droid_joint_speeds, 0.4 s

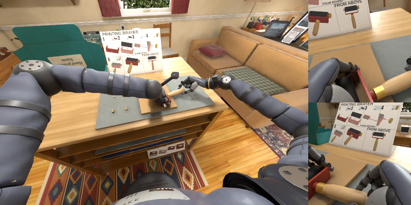R joints 43 67 -47 98 117 -38 -6, 549 -239 56, 0 68 -74, 92 29 27, 11, tips 15 28 124, 16 65 125, 6 44 69, -10 40 62, -21 39 56. L joints 99 8 -106 102 48 -67 132, 525 -122 52, 12 -46 -88, -97 -24 -1, 96, tips 17 23 118, 23 -105 124, 6 -99 127, -11 -109 120, -27 -102 103. Torso joints 612. Head -8 49. Camera 115 -11 463, 66 -9 -75, -14 -99 0

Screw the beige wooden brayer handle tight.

[1.07, -0.77, -0.58, -1.05, -0.50, -1.95, 1.38, 1.00, -0.005, -0.020, 0.010, -0.005, 0.018, 0.009, 0.000, 0.000, -0.007, 0.000, 0.000, -0.006, -0.001, -0.001, -0.005, 0.00, 0.00, 0.00, 0.00, 0.00, 0.00, 0.00, 0.01, 0.000, 0.000, 0.000, 0.000, 0.000, 0.000, 0.000, 0.000, 0.000, 0.000, 0.000, 0.000, 0.000, 0.000, 0.000, 0.000, 0.00, 0.00]
